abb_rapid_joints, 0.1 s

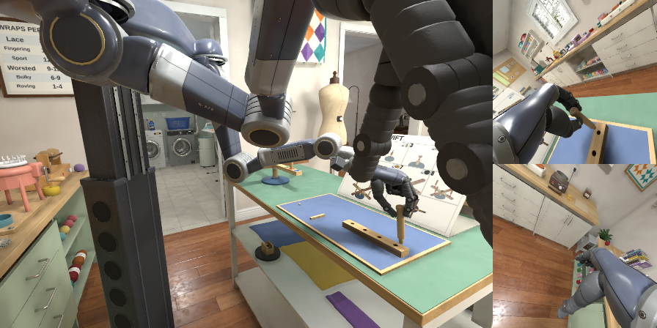R joints -26 69 57 104 -73 -89 1, 468 -395 332, 2 1 -100, 41 -91 0, 96, tips 15 -12 123, 21 106 124, 4 106 125, -13 107 122, -28 104 102. L joints 4 21 -19 83 4 -46 3, 618 96 119, 33 -7 -94, -92 20 -34, 9, tips 15 -34 124, 24 -59 125, 6 -57 124, -10 -43 56, -22 -42 51. Torso joints 678. Base. Camera 409 -523 375, -27 94 -22, 96 27 -4
T_ROB_R: MoveAbsJ [-26.3,69.2,56.7,103.8,-73.0,-88.8,0.6], vmax, fine, tool0;
T_ROB_R: g_MoveTo 96.0;
T_ROB_R: Set_thumb [14.9,-12.0,123.1];
T_ROB_R: Set_index [21.1,105.6,124.2];
T_ROB_R: Set_middle [3.9,106.3,125.3];
T_ROB_R: Set_ring [-12.5,106.7,121.6];
T_ROB_R: Set_little [-28.1,104.4,102.2];
T_ROB_L: MoveAbsJ [4.3,20.5,-18.6,83.4,3.8,-45.8,3.1], vmax, fine, tool0;
T_ROB_L: g_MoveTo 8.8;
T_ROB_L: Set_thumb [15.0,-34.0,123.7];
T_ROB_L: Set_index [24.0,-59.0,125.3];
T_ROB_L: Set_middle [6.2,-56.6,124.4];
T_ROB_L: Set_ring [-10.1,-42.6,56.0];
T_ROB_L: Set_little [-21.8,-41.9,51.2];
Set_torso [677.7];
Set_base [0.0,0.0,0.0];

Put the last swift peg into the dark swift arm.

T_ROB_R: MoveAbsJ [-26.3,69.2,56.7,103.9,-73.0,-88.8,0.6], vmax, fine, tool0;
T_ROB_L: MoveAbsJ [4.9,20.5,-17.8,89.3,2.9,-51.7,4.1], vmax, fine, tool0;
T_ROB_L: g_MoveTo 0.0;
T_ROB_L: Set_thumb [16.1,-40.8,121.7];
T_ROB_L: Set_index [22.7,-52.7,123.5];
T_ROB_L: Set_middle [6.3,-55.4,123.8];
T_ROB_L: Set_ring [-10.6,-42.1,56.4];
T_ROB_L: Set_little [-21.2,-41.1,51.8];
Set_base [0.0,0.1,0.0];
